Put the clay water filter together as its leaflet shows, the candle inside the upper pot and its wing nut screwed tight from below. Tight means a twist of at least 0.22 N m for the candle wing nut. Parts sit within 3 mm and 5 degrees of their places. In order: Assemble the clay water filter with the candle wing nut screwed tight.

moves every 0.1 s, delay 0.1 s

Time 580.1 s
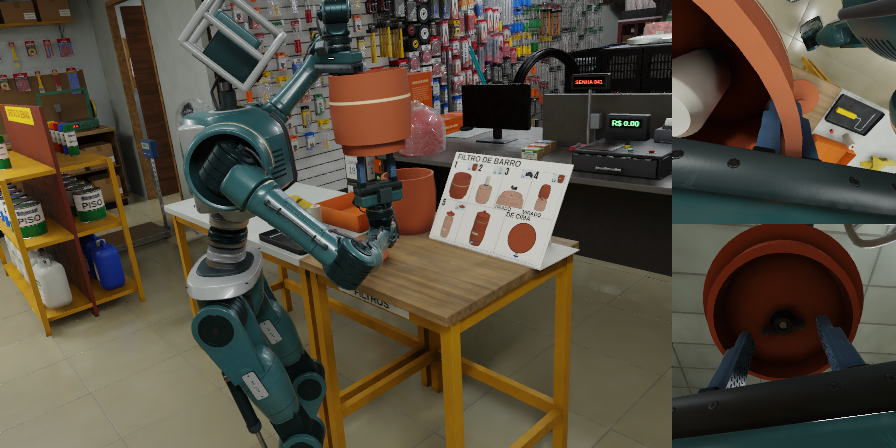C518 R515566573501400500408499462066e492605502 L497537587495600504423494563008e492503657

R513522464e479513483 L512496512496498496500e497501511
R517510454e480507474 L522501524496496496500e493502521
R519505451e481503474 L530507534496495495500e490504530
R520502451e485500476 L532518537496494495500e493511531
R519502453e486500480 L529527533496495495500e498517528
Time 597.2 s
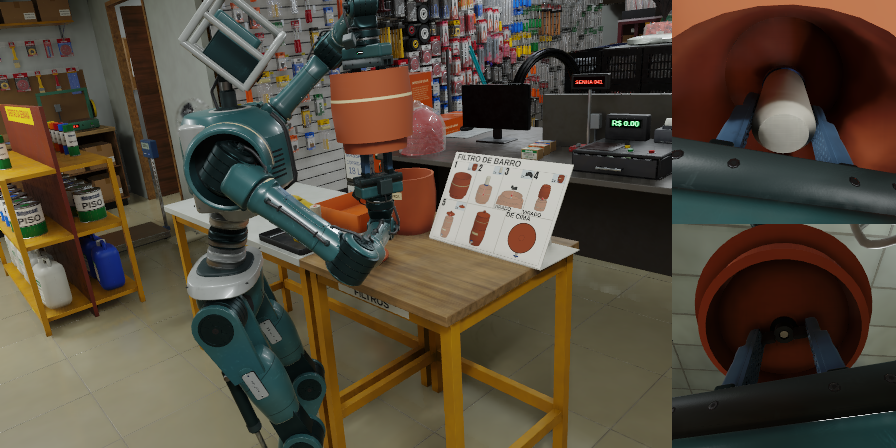C518 R515556573502400501418498443045e497598500 L515536573501600498439502580053e496503643

R498498498502442499500 L498494501502559500500e499499497
R498499498502443499500e507492502 L498494501502558501500e499498497
R498499499502442499500e503496502 L498494501502559501500e498498497
R498499499502442499500e500502502 L498494501501558500500e500500498
R498499499501442499500 L498494501501558500500e504505497
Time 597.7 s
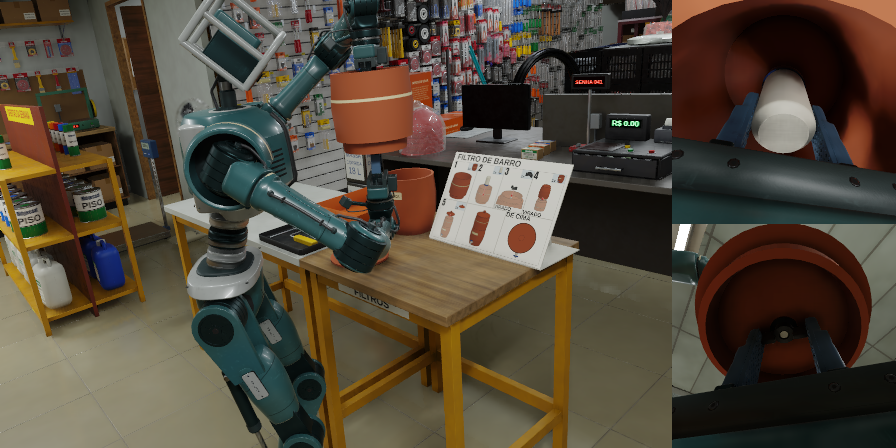C518 R516556573501400501508499400045e500594500 L516536573501600498539501592053e496504643

R498499499501444499500e500501501 L498494501501556500500e508509496
R498499499501454500500 L498494501501547500500e507509496
R498499499501463500500 L498495501501537500500e505507496
R498499499501469500500 L497494501501531500500e507509495
R498499500501473500500 L497494500501527500500e515522489
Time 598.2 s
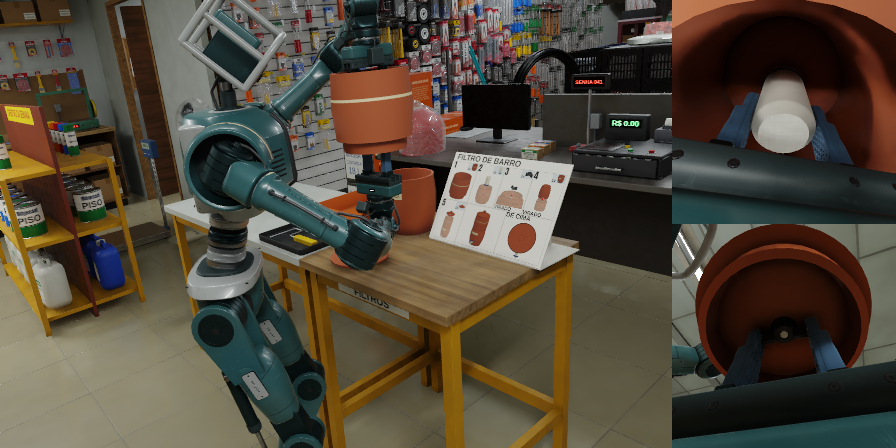C518 R515555573501400501577500436045e501592500 L515535573500600498593500537053e500509642

R499499500501484500500 L498495500501517501500e514522488
L499495500501506501500e505510494
Le500500499
hold
hold
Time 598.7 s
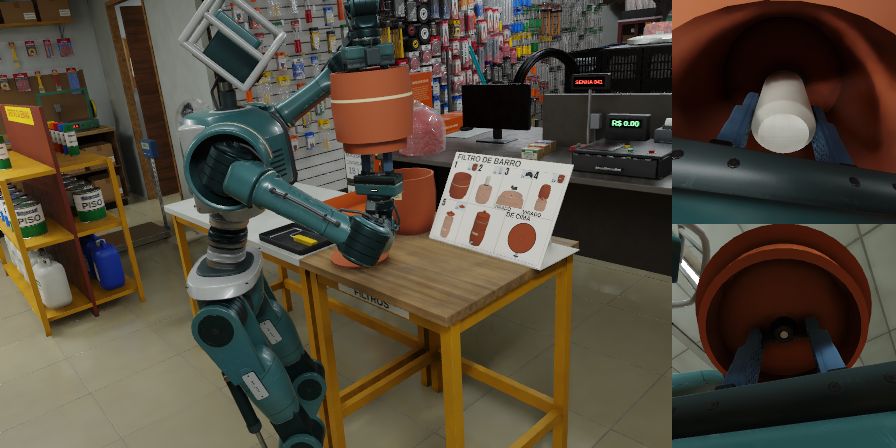C518 R515555573501400501585500447045e502591500 L516535573500600499597500523053e504515640

hold
R499499499501500499519
hold
L498494500
hold
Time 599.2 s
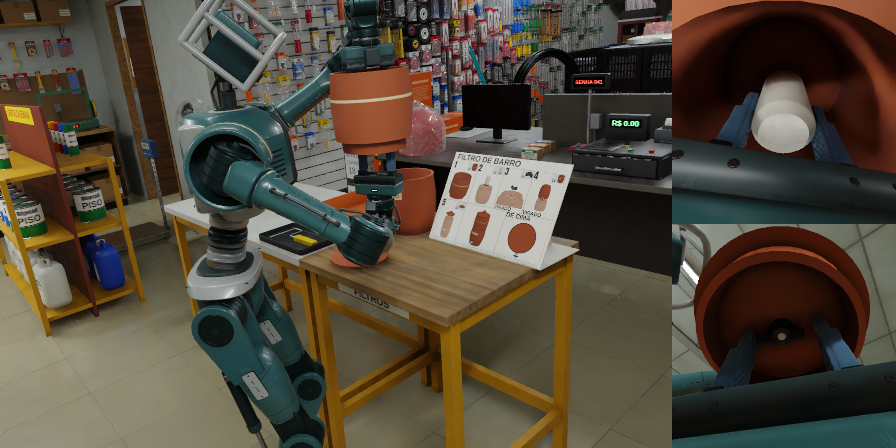C518 R515555573500400500585500447064e502591500 L515536573499600499597501523053e504515639

L499494500500499500500
R498501501 L499494500500494500500e494491503
R499502501500505500500 L499494500500488500500e491486506
R499501500500525500500 L498493501500480499500e489483507
R499500500500544500500 L498493501500473499500e486481506
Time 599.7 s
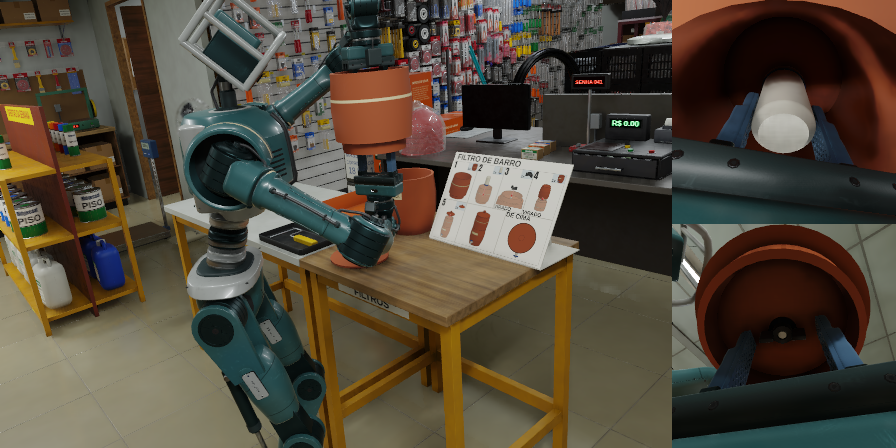C518 R515556573500400500577500436064e501592501 L515536573499600499592501539053e502511641

R498500500500554500500 L499494500500465500500e486482505
R499500500500556500500 L500494500500457500500e485481503
R499499500500557500500 L500493500500450500500e481477503
R499500500500557499500 L499493501500445500500e480477502
R498500500500556499500 L498493501500443500500e482481500
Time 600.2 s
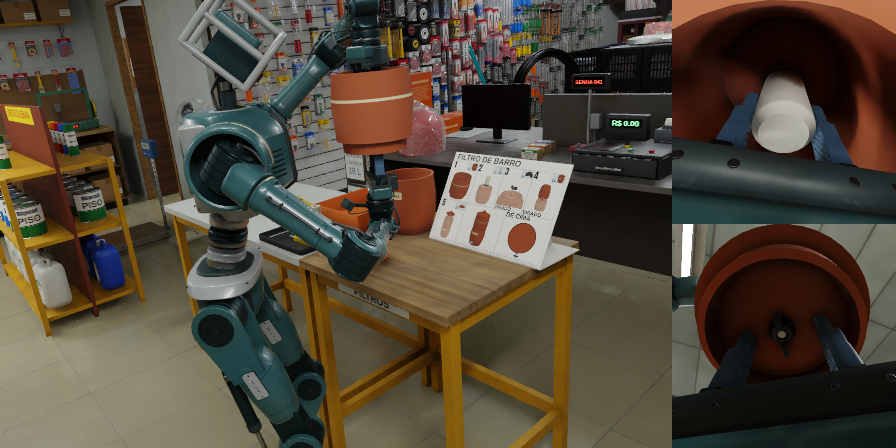C518 R515556573500400500488500401064e496600500 L515536573499600499536501593053e494501643

R499500501500556500500 L499493500500442500500e483483499
R499499501500556500500 L499494500500442500500e483484498
R499499500500556500500 L499493500500442500500e483484497
R499500500500556500500 L499494500500442500500e482485496
R499500500500556500500 L499493500500442500500e482486495
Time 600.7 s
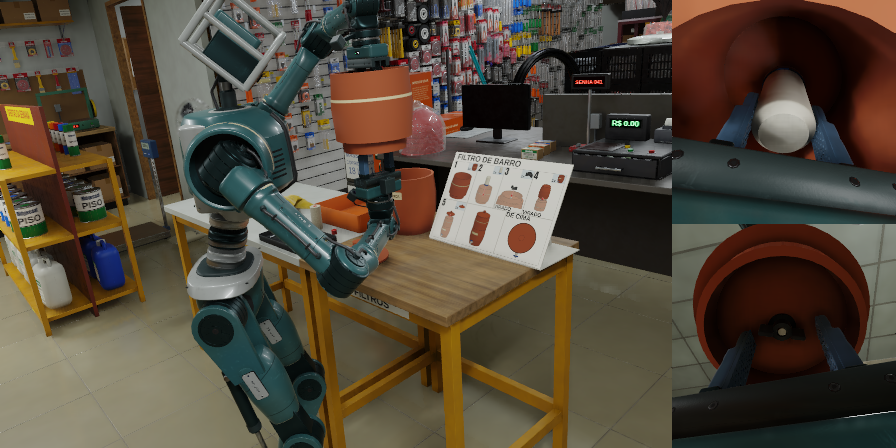C518 R515556573500400500409500458064e489608502 L515536573499600499437500578053e486493642

R499500500500556500500 L499494500500443500500e485489495
R499499500500557499500 L499494500500442500500e485489495
R499500500500556499500e479518511 L499494501501442500500e483487493
R499500500500556500500 L498493501501443500500e480486491
R498500500500557500500 L498493500500442500500e479487490
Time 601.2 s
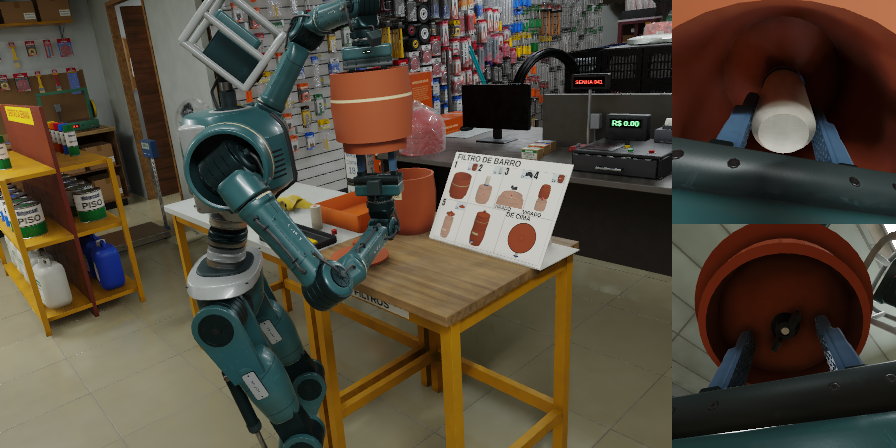C518 R515556573500400500416500554064e479617507 L515536573499600500401499486053e478488638

R498499500500557500500 L499494499500442499500e486492493
R499500500500556500500 L500494500501442499500e494497496
R500500501501555499500 L500494501501443500500e498499498
R499500501501556499500 L499494501500441500500e499500500
R499499501500557500500 L498494500499441500500e499499500
